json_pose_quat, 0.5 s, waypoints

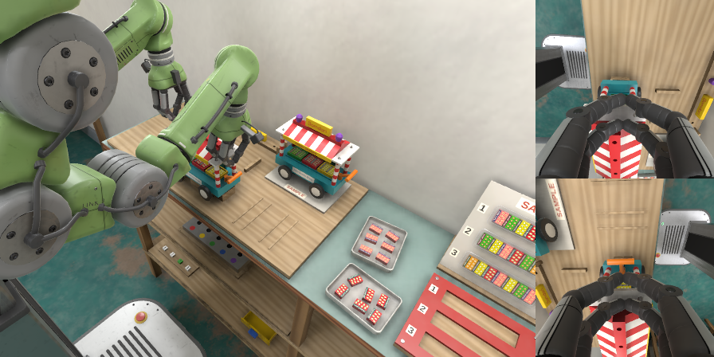R 423 -89 173, 2 17 -99, -100 -3 -2, 0, tips 19 -8 146, 18 5 146, -18 6 143, -18 -7 143. L 437 123 186, 1 -14 -99, 100 3 1, 0, tips 18 7 145, 18 -6 146, -18 -9 145, -18 4 145. Base. Camera -24 -585 732, 56 46 -69, 66 -75 4
{"right": {"position": [0.423, -0.089, 0.173], "rotation": [0.065, -0.714, 0.695, 0.052], "gripper": 0.000, "thumb": [0.019, -0.008, 0.146], "index": [0.018, 0.005, 0.146], "middle": [-0.018, 0.006, 0.143], "ring": [-0.018, -0.007, 0.143]}, "left": {"position": [0.437, 0.123, 0.186], "rotation": [0.052, 0.694, 0.717, -0.047], "gripper": 0.000, "thumb": [0.018, 0.007, 0.145], "index": [0.018, -0.006, 0.146], "middle": [-0.018, -0.009, 0.145], "ring": [-0.018, 0.004, 0.145]}, "base": [0.000, 0.000, 0.000]}

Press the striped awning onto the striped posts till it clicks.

{"right": {"position": [0.418, -0.090, 0.151], "rotation": [0.050, -0.714, 0.696, 0.053], "thumb": [0.019, -0.006, 0.145], "index": [0.018, 0.002, 0.144], "middle": [-0.018, 0.003, 0.144], "ring": [-0.018, -0.005, 0.144]}, "left": {"position": [0.438, 0.122, 0.185], "thumb": [0.018, 0.008, 0.146], "index": [0.018, -0.008, 0.147], "middle": [-0.018, -0.008, 0.146], "ring": [-0.018, 0.006, 0.147]}}
